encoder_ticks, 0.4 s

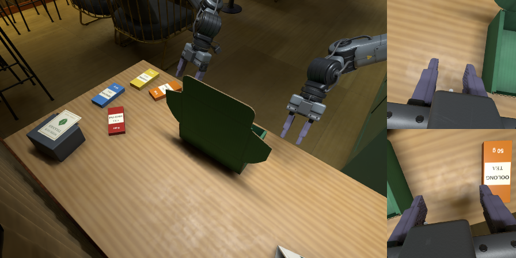R joints -1 45 -89 110 54 -60 52, 186 -205 115, 40 -11 -91, -21 -98 3, 78. L joints -12 45 -75 107 56 -42 31, 225 219 124, 60 6 -80, -3 -100 -9, 38. Torso joints 673. Base. Camera 775 205 678, -55 -34 -77, -57 82 5
2034,2561,1038,3296,2667,1368,2641,78,1913,2557,1190,3269,2681,1575,2399,38,673,0,0,2048

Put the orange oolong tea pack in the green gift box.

1921,2742,1211,3374,2278,1398,3037,78,1912,2563,1191,3270,2680,1577,2403,38,672,0,0,2048
